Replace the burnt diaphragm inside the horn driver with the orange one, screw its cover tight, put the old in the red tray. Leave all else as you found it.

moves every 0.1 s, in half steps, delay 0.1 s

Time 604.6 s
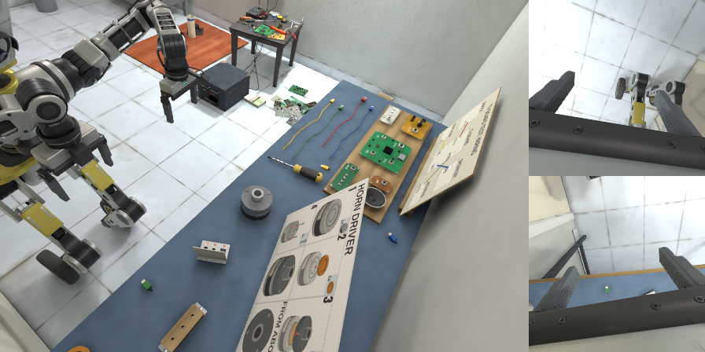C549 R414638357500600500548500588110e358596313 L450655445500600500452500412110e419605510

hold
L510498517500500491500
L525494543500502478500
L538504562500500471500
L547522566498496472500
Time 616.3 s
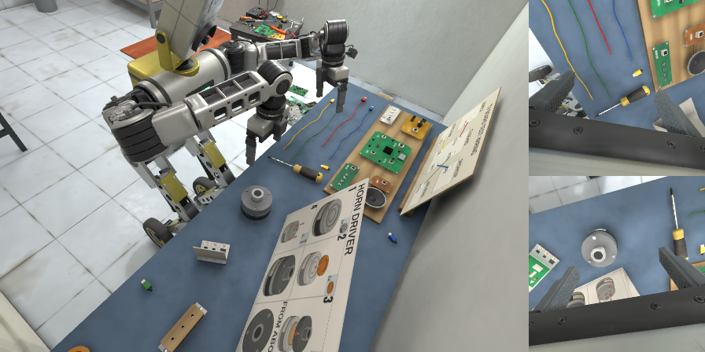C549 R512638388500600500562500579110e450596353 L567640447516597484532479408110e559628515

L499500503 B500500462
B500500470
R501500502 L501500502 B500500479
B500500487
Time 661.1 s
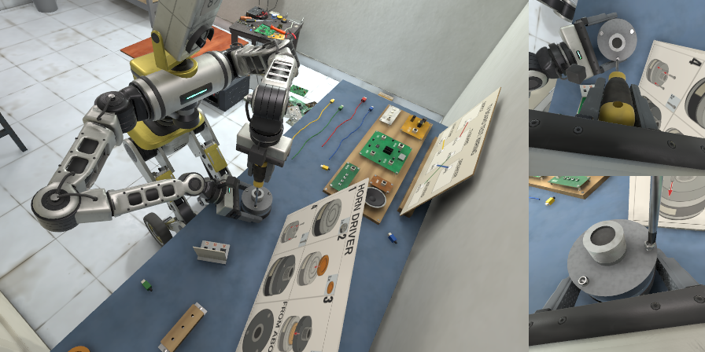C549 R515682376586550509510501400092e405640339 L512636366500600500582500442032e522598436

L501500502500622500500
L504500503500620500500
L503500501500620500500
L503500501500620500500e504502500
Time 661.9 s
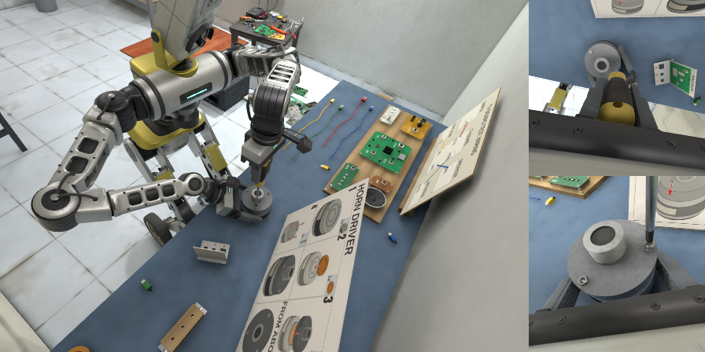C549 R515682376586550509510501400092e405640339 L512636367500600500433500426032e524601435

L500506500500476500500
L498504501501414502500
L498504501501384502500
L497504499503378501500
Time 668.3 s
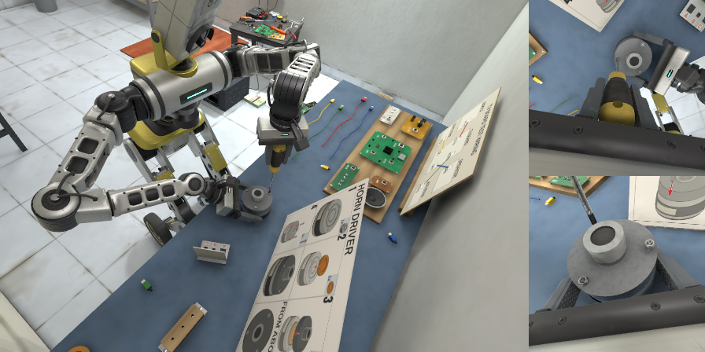C549 R515682376586550509510501400092e405640339 L522637380500600500401500484032e540602447

L500506500501452502500
L500506500501410502500e496488506
L498506501501390502500
L498506501500386500500
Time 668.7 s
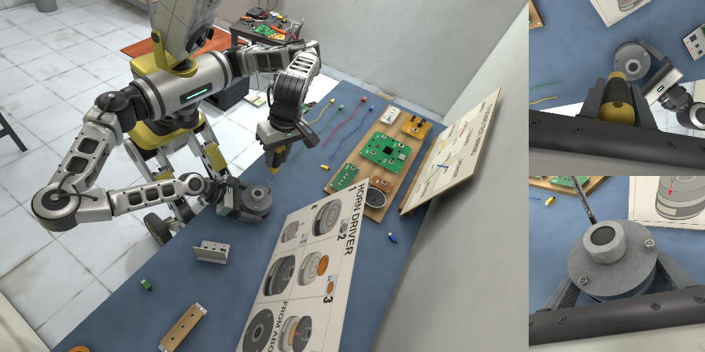C549 R515682376586550509510501400092e405640339 L522637380500600500417500444032e539601448

L497504499501386502500
L497504499501386502500
L496504497501386502500e489480501
L496504497501386502500
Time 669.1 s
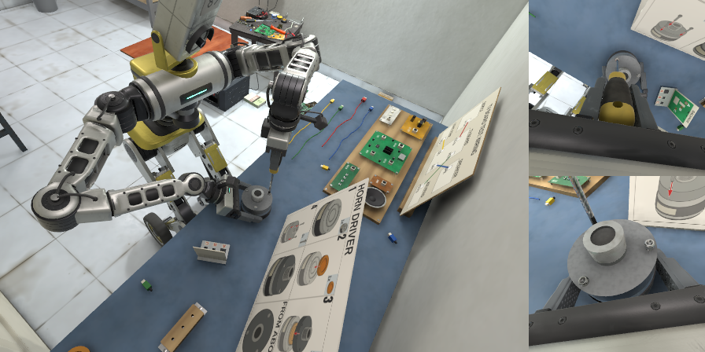C549 R515682376586550509510501400092e405640339 L522637380500600500498500400032e538597449

L496504497501386502500
L496504497500386500500
L496504497500388500500
L498504496501386502500e486480504
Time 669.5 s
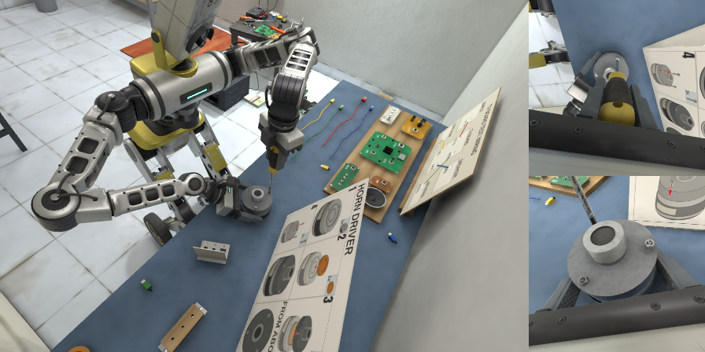C549 R515682376586550509510501400092e405640339 L521637380501600500573500432032e535593449

L498504496499386503500
L498504496498386501500
L498504496500386500500
L500504496501386502500
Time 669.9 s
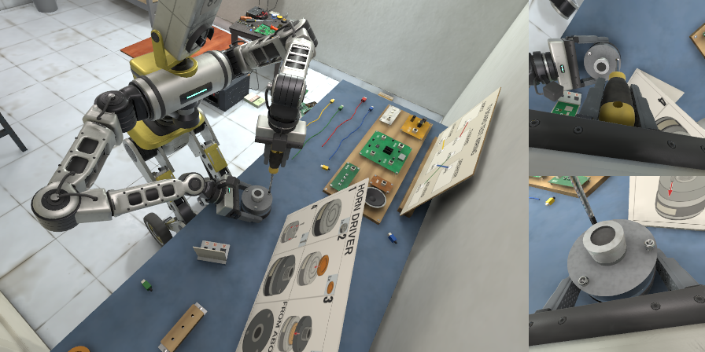C549 R515682376586550509510501400092e405640339 L521637380500600500600500500032e533590450

L501504497498386501500e480480505
L499504498498386501500
L499504498500388500500
L501504497500388500500
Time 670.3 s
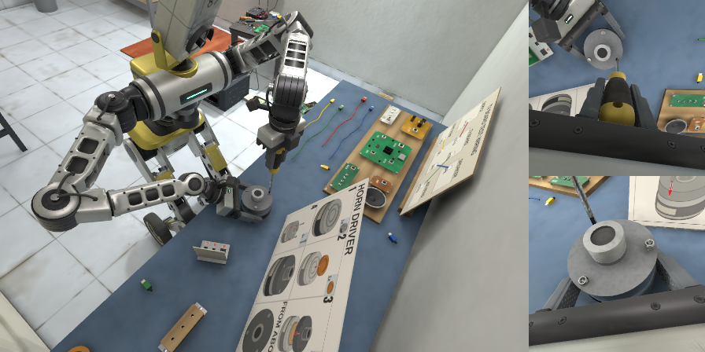C549 R515682376586550509510501400092e405640339 L522637379500600500559500581032e528585451

L501504497500386500500
L501504497500386500500e474478501
L500504500500386500500
L500504500500386500500e488490503
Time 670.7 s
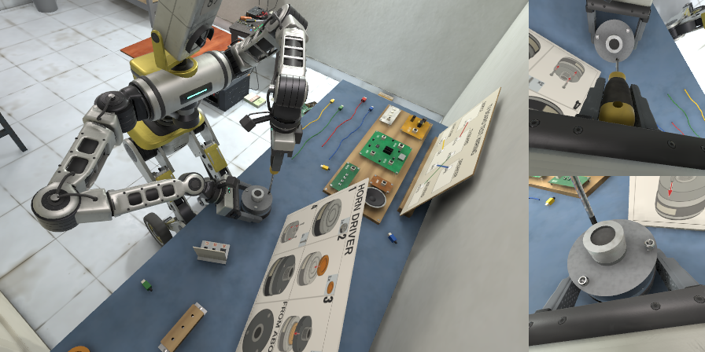C549 R515682376586550509510501400092e405640339 L522637379500600501489499599032e524582451

L500504500500386500500e501500502
L500504500500394500500
L500504500500434500500
L500504500500476500500
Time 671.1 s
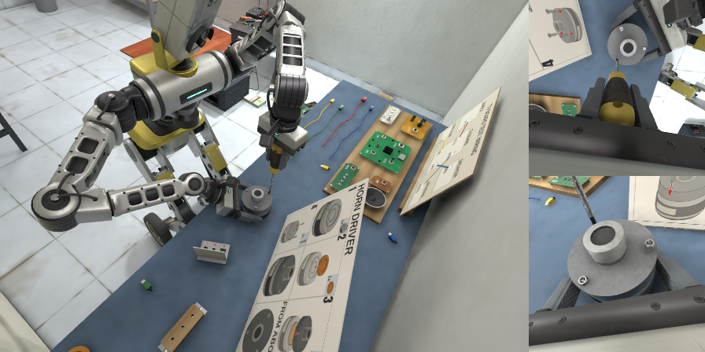C549 R515682376586550509510501400092e405640339 L522637380500600500420500560032e522580452

hold
hold
R500502500498500501506 L500500500500484500500
L500496500500480500500
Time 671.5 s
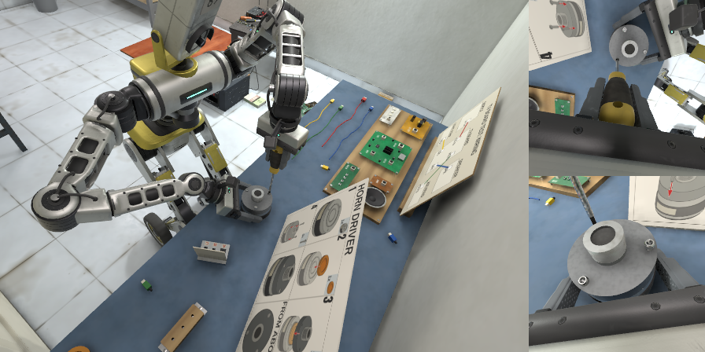C549 R515682376586550509510501400092e405640339 L522637380500600500416500555032e521580452

L499494498500530500500
L499494498500588500500
L501500497500614500500
L501500497498618501500
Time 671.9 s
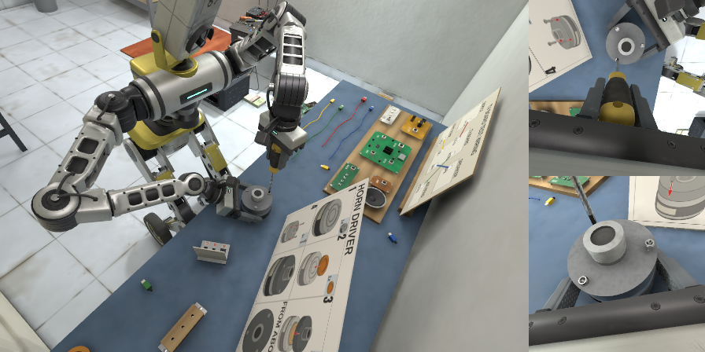C549 R515682376586550509510501400092e405640339 L522637379500600500452500588032e525582451

L499500498498620501500
L498498501500620500500
L497500499500620500500
L499500498498620501500
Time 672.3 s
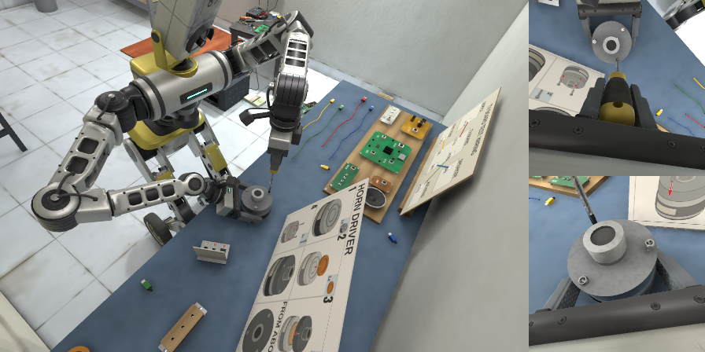C549 R515682376586550509510501400092e405640339 L522636379500600500538500592032e530587450

L500500500498620501500
L498500501500620500500e512516497
L496500502500620500500
L497500499498620501500
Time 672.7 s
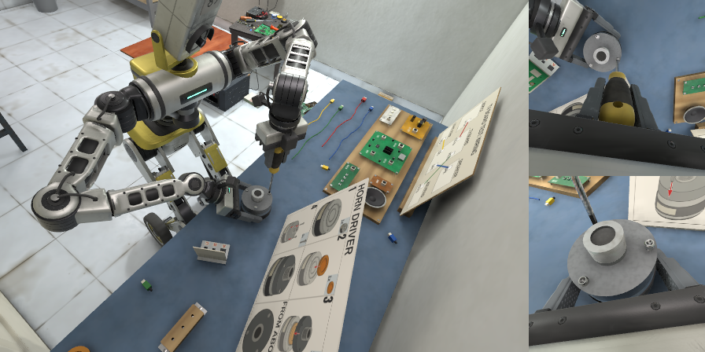C549 R515682376586550509510501400092e405640339 L521636379500600500596500528032e533591450

L500500500498620501500
L499500503500620500500
L499500503500620500500e510514498
L499500503498620501500
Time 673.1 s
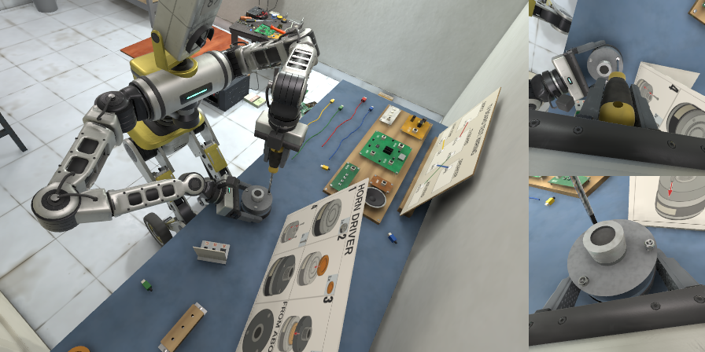C549 R515682376586550509510501400092e405640339 L521636379500600500582500443032e536595449

L501500502498622501500
L501500502500622500500
L503500501500620500500
L501500502500620500500
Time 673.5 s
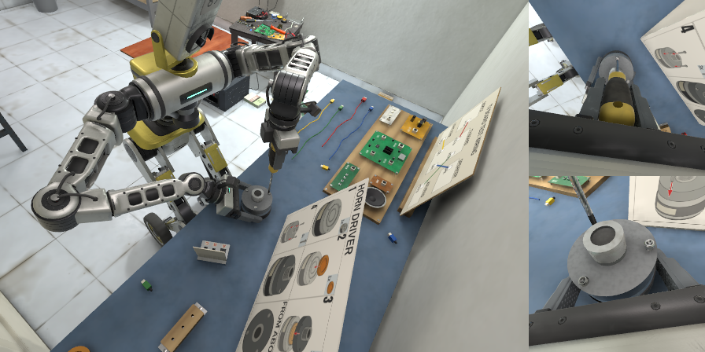C549 R515682376586550509510501400092e405640339 L521636380500600500506500400032e539599448

L501500502500620500500e504510498
L502502499500614500500
L502504499500586500500
L500508500500546500500
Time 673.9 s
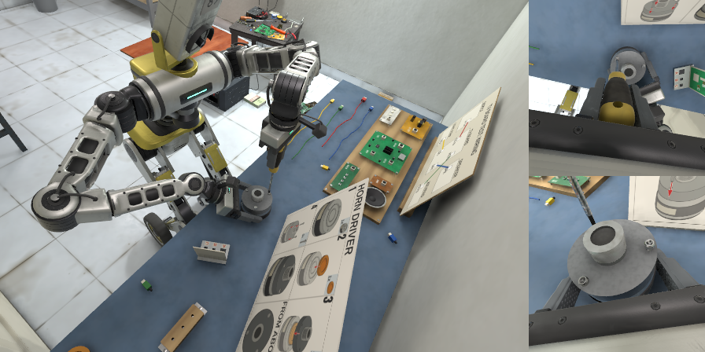C549 R515682376586550509510501400092e405640339 L522637380500600500433500426032e539602447

L498506501500476500500
L498506501501412502500
L497504499501384502500
L497504499501380502500
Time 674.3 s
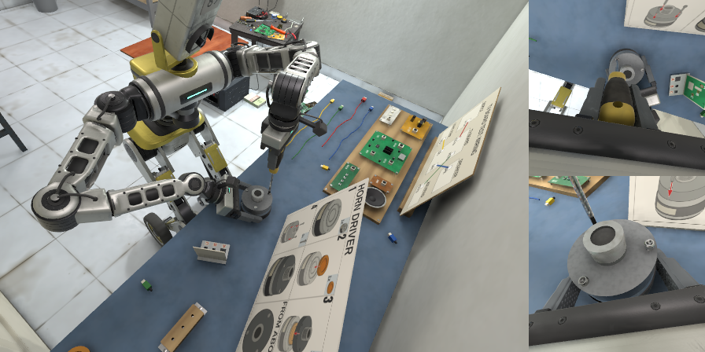C549 R515682376586550509510500400092e405640339 L522637380500600500473500404032e539600448

L496504497501378502500e492480506
L496504497501378502500
L496504497501378502500
L498504496501378502500
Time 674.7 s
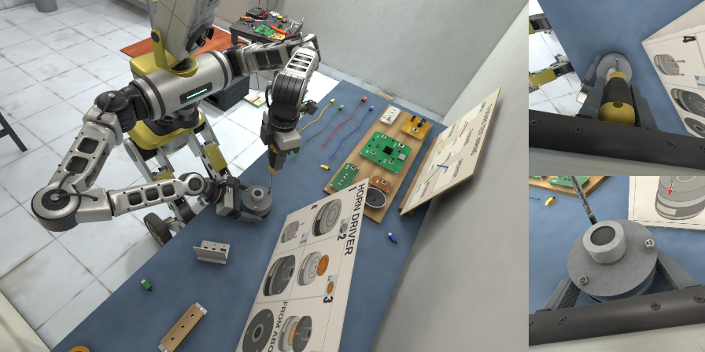C549 R515682376586550509510500400092e405640339 L521637380500600500558500419032e537596448

L498504496501378502500
L498504496500378500500
L499504498500378500500e486478509
L499504498500378500500
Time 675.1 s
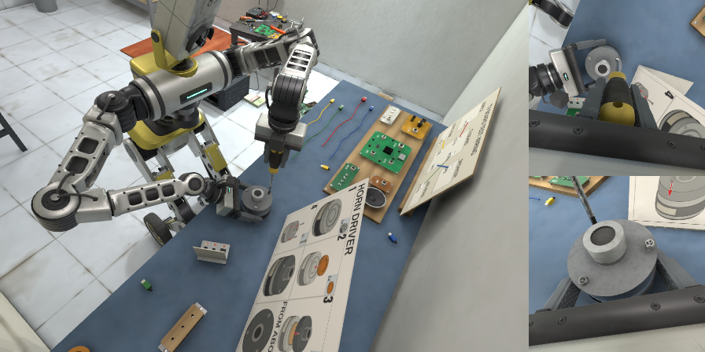C549 R515682376586550509510500400092e405640339 L522637379500600501600500495032e535593449

L499504498500378500500
L501504497500378500500
L501504497500378500500
L501504497500378500500
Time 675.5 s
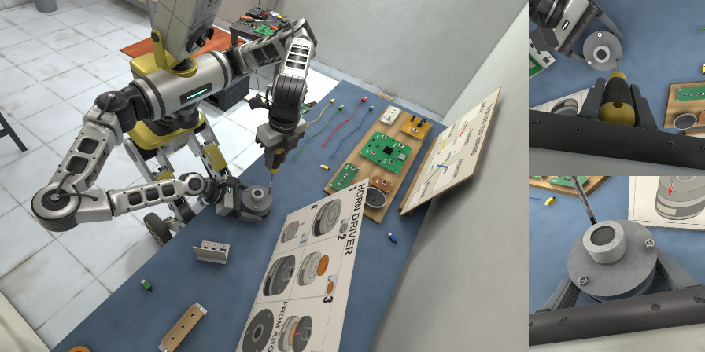C549 R515682376586550509510500400092e405640339 L522637379500600501574500567032e533590450

L502504499500378500500e479478508
L502504499500380500500
L500504500500380500500
L500504500500378500500
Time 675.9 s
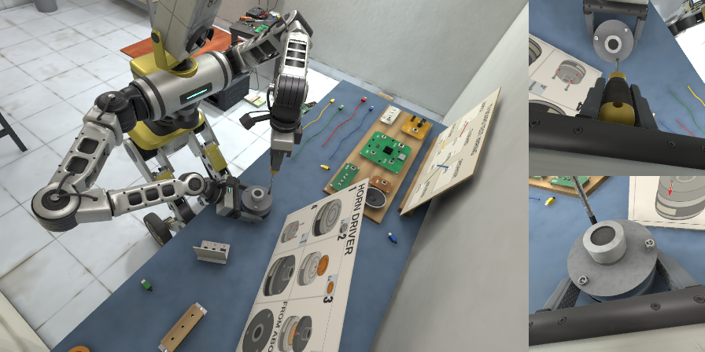C549 R515682376586550509510500400092e405640339 L522637379500600500483500599032e528585451

L500504500500378500500
L500504500500384500500
L500500500500412500500e476482500
L500496500500454500500
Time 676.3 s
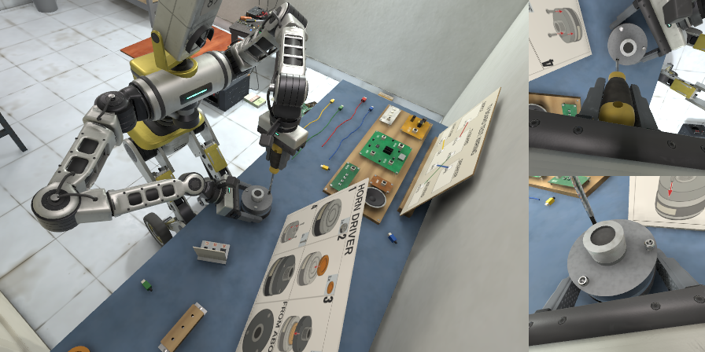C549 R515682376586550509510500400092e405640339 L522637380500600500421500561032e524582452

L499494498500524500500
L499496498500586500500
L501498497500616500500
L501500497498620501500
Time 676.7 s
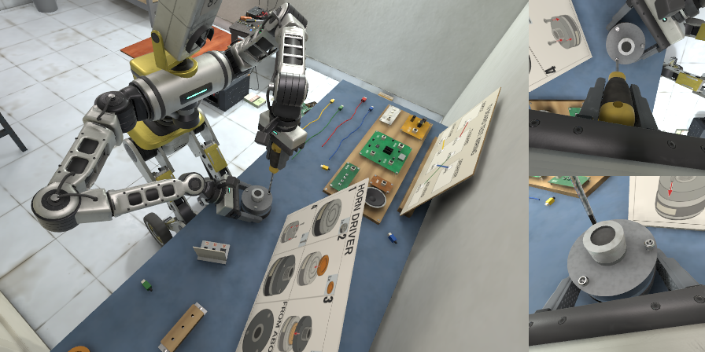C549 R515682376586550509510500400092e405640339 L522636379500600500452500588032e525583451

L499500498498620501500
L499500498500620500500
L497500499500620500500e514516496
L498500501498620501500
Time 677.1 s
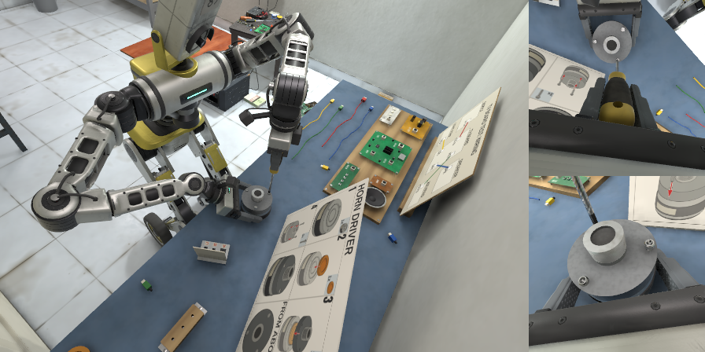C549 R515682376586550509510500400092e405640339 L522636379500600500538500592032e530587450

L498500501498620501500
L498500501500620500500
L498500501500620500500
L498500501498620501500
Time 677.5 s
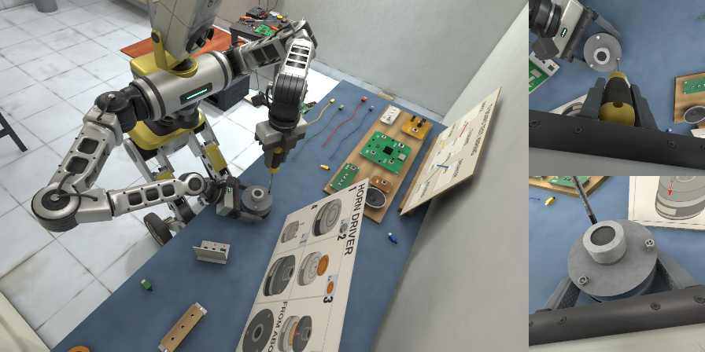C549 R515682376586550509510500400092e405640339 L521636379500600500596500528032e534591449

L500500500498620501500e512514497
L498500501500620500500
L499500503500620500500
L501500502498620501500
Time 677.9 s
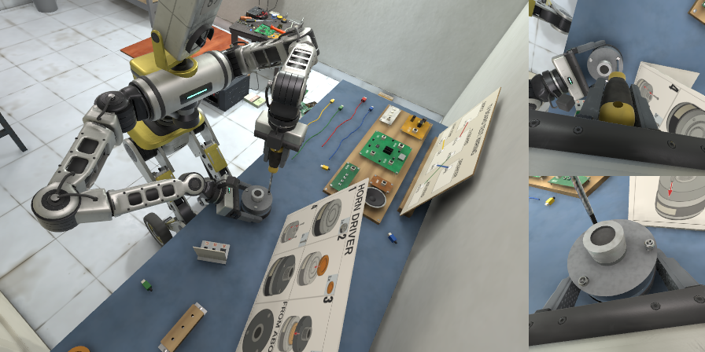C549 R515682376586550509510500400092e405640339 L521636379500600500582500442032e536595449

L501500502498620501500
L501500502500620500500
L501500502500622500500e505512496
L503500501500622500500
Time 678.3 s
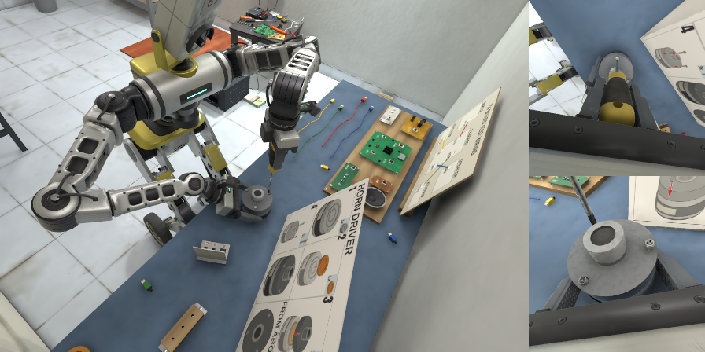C549 R515682376586550509510500400092e405640339 L521636380500600500506500400032e538599448

L503500501500620500500
L503500501500612500500
L500500500500570500500
L500500500500526500500
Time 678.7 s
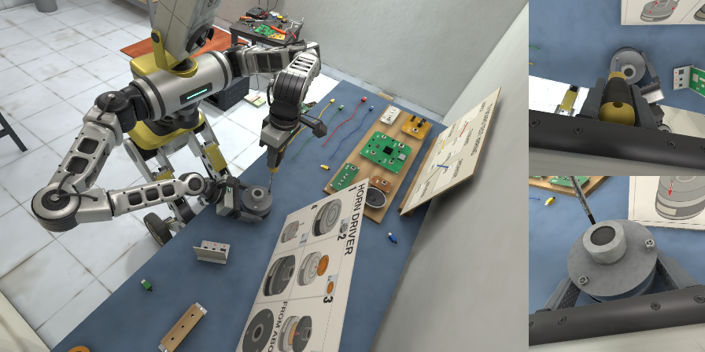C549 R515682376586550509510500400092e405640339 L522636380500600500437500423032e540602447

hold
hold
L500504500500514500500
L500508500500520500500
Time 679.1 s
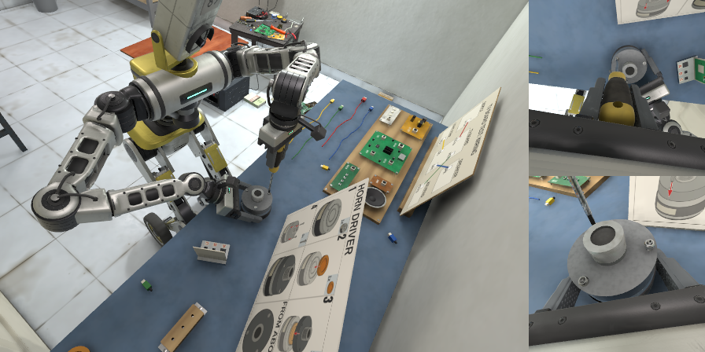C549 R515682376586550509510500400092e405640339 L522637380500600500432500427032e540602447

L500508500500472500500
L497506499501414502500
L497504499501386502500e494484505
L497504499501380502500
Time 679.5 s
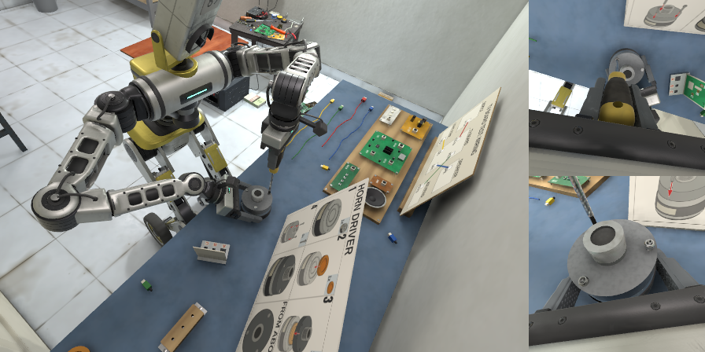C549 R515682376586550509510500400092e405640339 L522637380500600500473500404032e539600448

L497504499501378502500
L496504497501378502500
L496504497501378502500
L498504496501378502500e489480505
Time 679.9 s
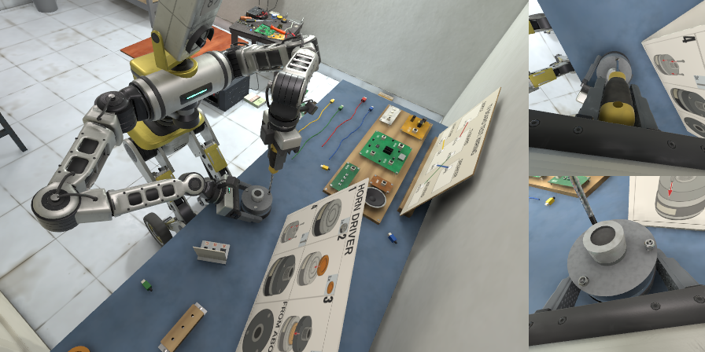C549 R515682376586550509510500400092e405640339 L521637380500600500559500419032e538597448

L498504496501378502500
L498504496500380500500
L498504496500380500500
L499504498500380500500
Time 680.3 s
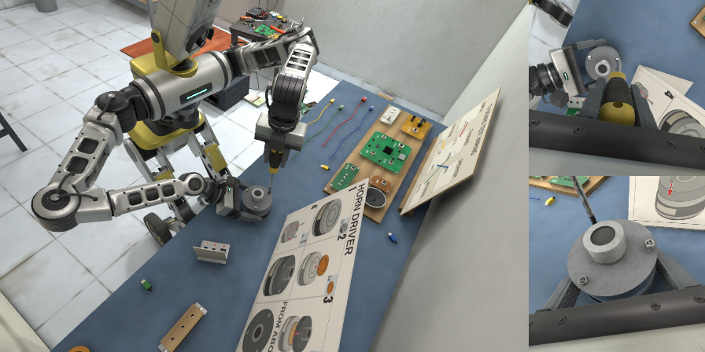C549 R515682376586550509510500400092e405640339 L521637379500600501600500495032e535593449

L499504498500380500500
L501504497500378500500e484478508
L501504497500378500500
L501504497500380500500
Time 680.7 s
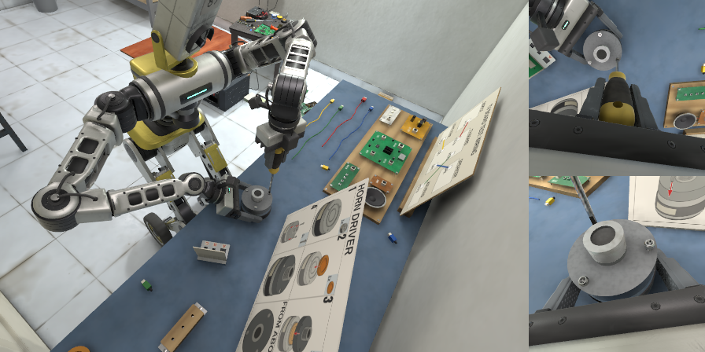C549 R515682376586550509510500400092e405640339 L522637379500600501566499575032e532589450

L502504499500380500500
L502504499500378500500
L500504500500378500500
L500504500500380500500e476476505
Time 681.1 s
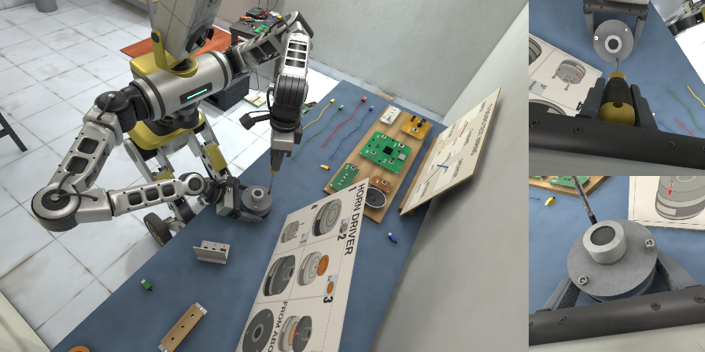C549 R515682376586550509510500400092e405640339 L522637379500600501482499598032e528585451

L500504500500380500500
L500504500500384500500
L500500500500414500500
L500496500500456500500
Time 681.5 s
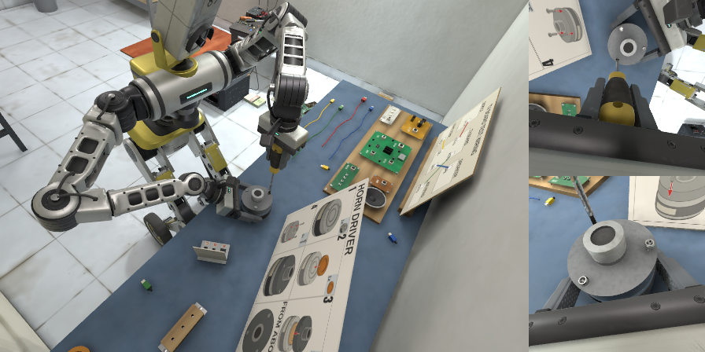C549 R515682376586550509510500400092e405640339 L522637380500600500417500556032e523581452

L499494498500524500500
L499496498498586501500
L499500498498616501500
L499500498500620500500
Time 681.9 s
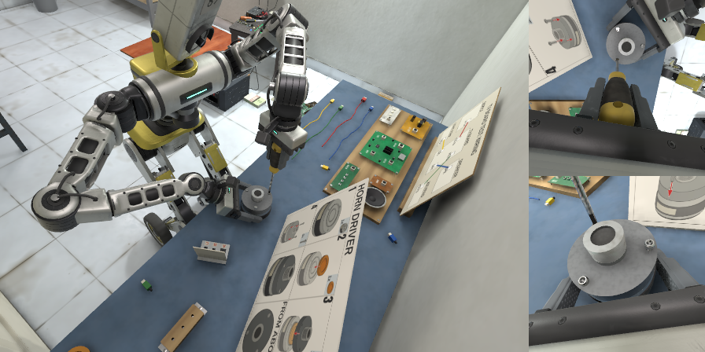C549 R515682376586550509510500400092e405640339 L522636379500600500452500588032e526583451

L499500498500620500500e516518497
L499500498498620501500
L498498501498620501500
L498500501500620500500
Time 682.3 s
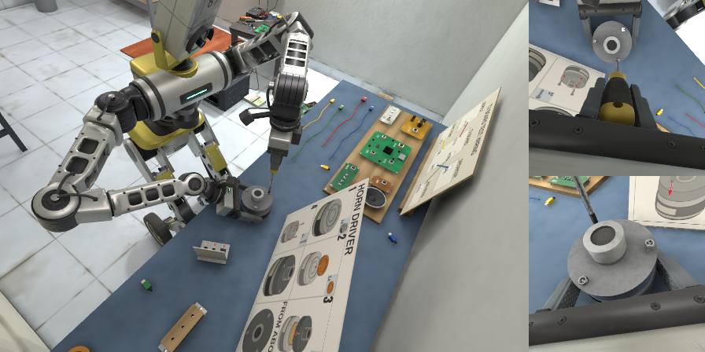C549 R515682376586550509510500400092e405640339 L522636379500600500538500592032e530587451

L497500499500620500500
L499500498498620501500
L500500500498620501500e513514498
L499500503498620501500
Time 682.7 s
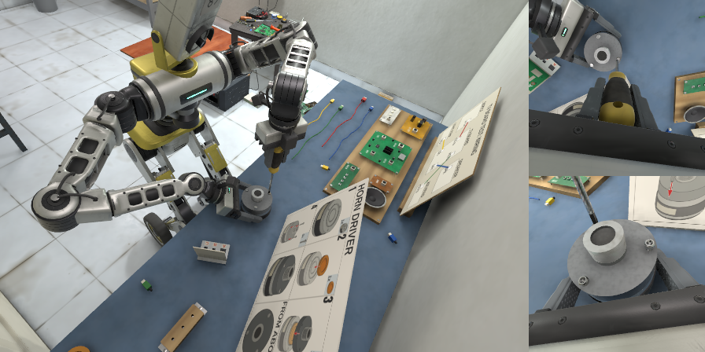C549 R515682376586550509510500400092e405640339 L521636379500600500596500528032e534591450

L498500501500620500500
L498500501500620500500
L499500503500620500500
L499500503498620501500
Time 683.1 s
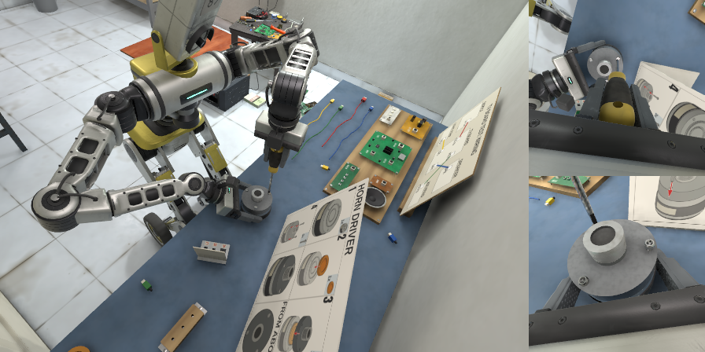C549 R515682376586550509510500400092e405640339 L521636379500600500582500442032e536596449

L501500502498620501500
L501500502500620500500e507512497
L501500502500620500500
L503500501500622500500
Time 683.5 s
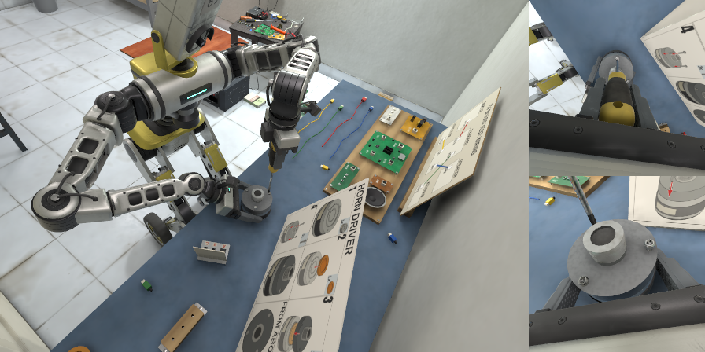C549 R515682376586550509510500400092e405640339 L521636380500600500517500402032e538598448

L503500501500622500500
L502502499500614500500
L500506500500586500500
L500508500500544500500
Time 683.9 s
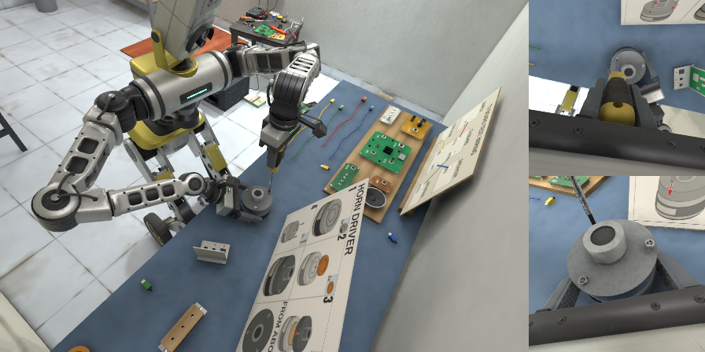C549 R515682376586550509510500400092e405640339 L522637380500600500433500426032e540602446

L498506501500476500500
L498506501501414502500e497488508
L497504499501384502500
L497504499501378502500
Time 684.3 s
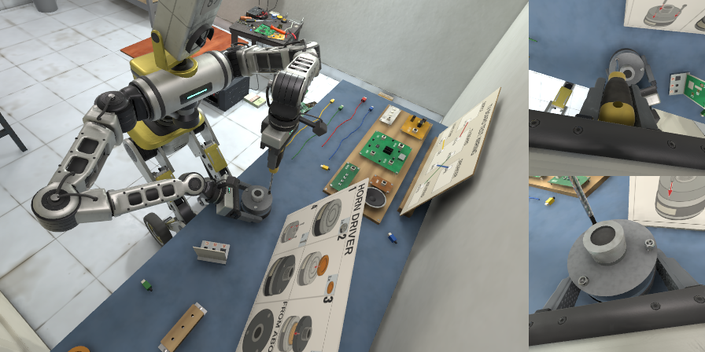C549 R515682376586550509510500400092e405640339 L522637380500600500473500404032e539600448

L497504499501378502500
L497504499501378502500
L498504496501376502500
L498504496501376502500e488480503
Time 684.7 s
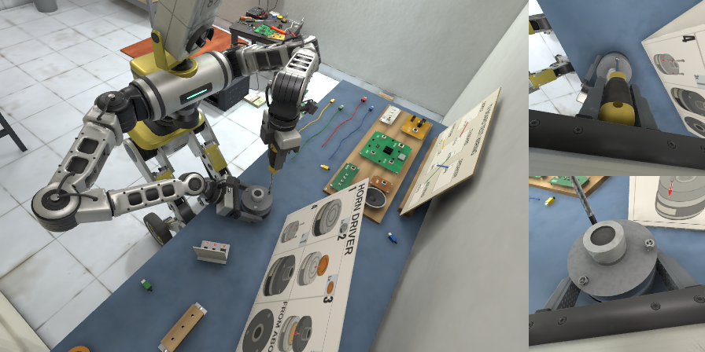C549 R515682376586550509510500400092e405640339 L521637380500600500549500413032e538598448

L498504496501378502500
L498504496500378500500
L498504496500378500500
L499504498500378500500
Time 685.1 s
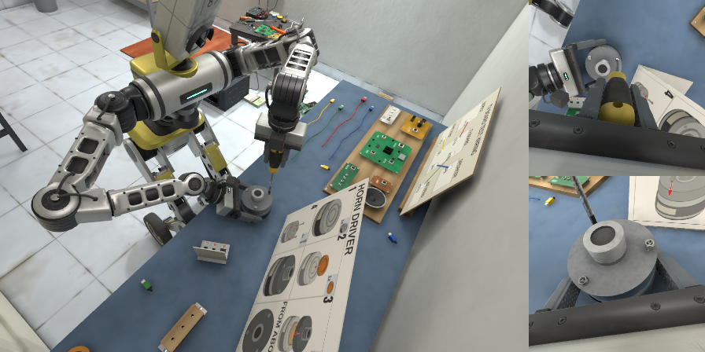C549 R515682376586550509510500400092e405640339 L521637379500600501600500495032e535593449

L501504497500378500500e485478505
L501504497500378500500
L501504497500378500500
L502504499500378500500
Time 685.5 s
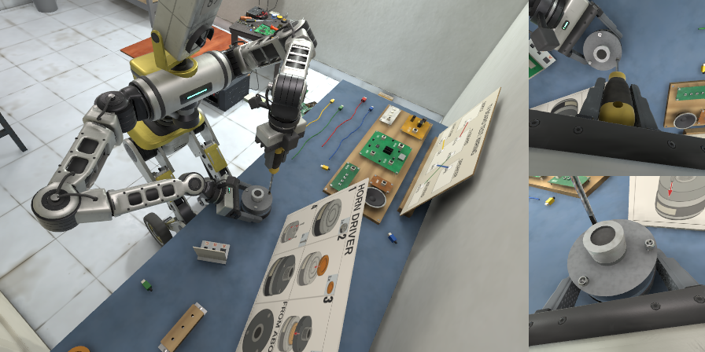C549 R515682376586550509510500400092e405640339 L522637379500600501574499567032e533590450

L502504499500378500500
L500504500500378500500
L500504500500378500500e477476507
L500504500500378500500
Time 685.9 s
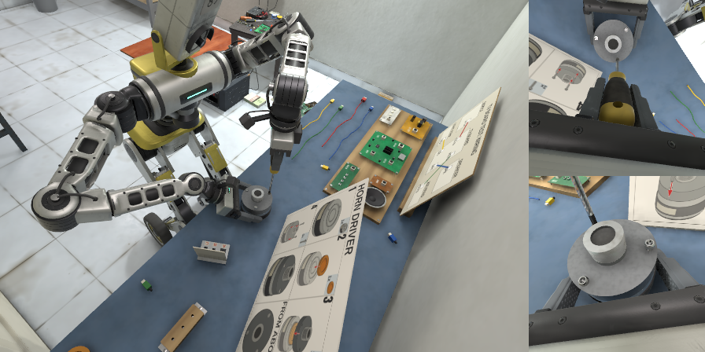C549 R515682376586550509510500400092e405640339 L522637379500600500483500598032e528585451

L500504500500378500500
L500504500500386500500
L500504500500428500500
L500504500500472500500
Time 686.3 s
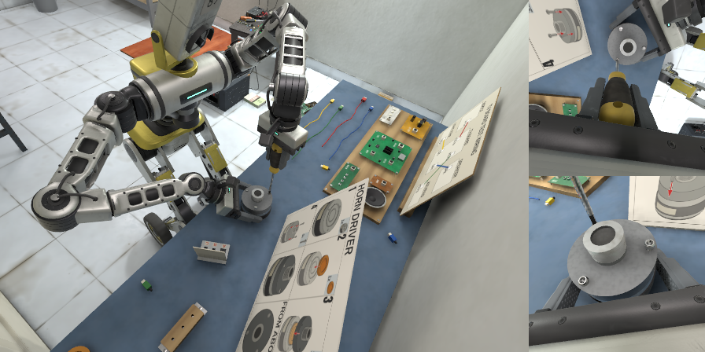C549 R515682376586550509510500400092e405640339 L522637380500600500422500563032e524582452

hold
hold
L499500498500486500500
L499496498500480500500
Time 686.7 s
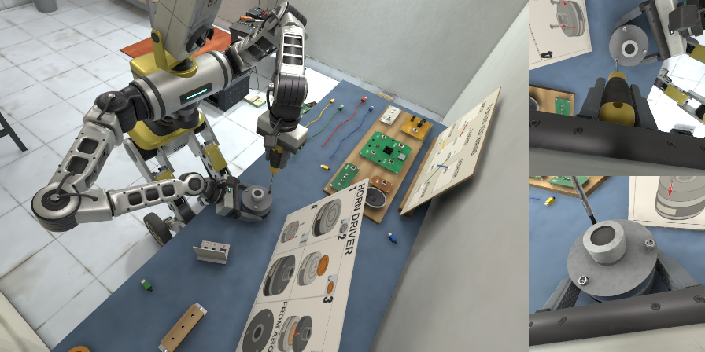C549 R515682376586550509510500400092e405640339 L522637380500600500417500555032e523581452

L499494498500528500500
L501496497498586501500
L502500499499614503500
L500500500500620500500e521516497
